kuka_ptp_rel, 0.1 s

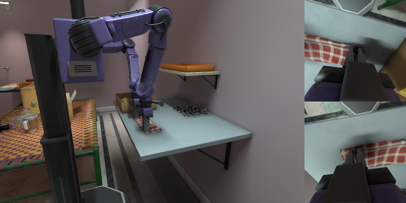R joints 112 1 22 120 -99 -25 -60, 328 -122 819, 0 0 -100, 0 100 0, 14. L joints 97 18 41 115 -92 -53 -65, 334 84 819, 0 0 -100, -1 100 0, 14. Torso joints 841. Base. Camera 57 -903 1191, 36 90 -26, 93 -37 -1

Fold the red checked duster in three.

R: PTP_REL {A1 0.00, A2 0.41, A3 -0.34, A4 0.17, A5 -0.59, A6 0.12, A7 0.06}
R: GRIP(29.4)
L: PTP_REL {A1 0.12, A2 0.39, A3 -0.30, A4 0.19, A5 -0.25, A6 0.19, A7 -0.20}
L: GRIP(29.8)
